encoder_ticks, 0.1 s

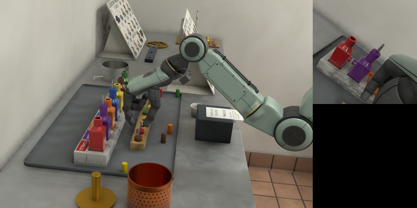R joints 12 23 105 8 -88 -10, 690 -85 90, 5 0 -100, 100 0 5, 11, tips 19 35 149, 21 77 150, 8 53 88, -14 49 80. Torso joints 679. Base. Camera 567 943 594, 7 -91 -40, -99 -10 6
2188,2309,3242,2136,1041,1940,11,19,35,149,21,77,150,8,53,88,-14,49,80,679,0,0,2048

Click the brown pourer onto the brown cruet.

2188,2308,3241,2135,1045,1940,10,19,35,149,21,77,150,7,52,90,-14,49,79,679,0,0,2048
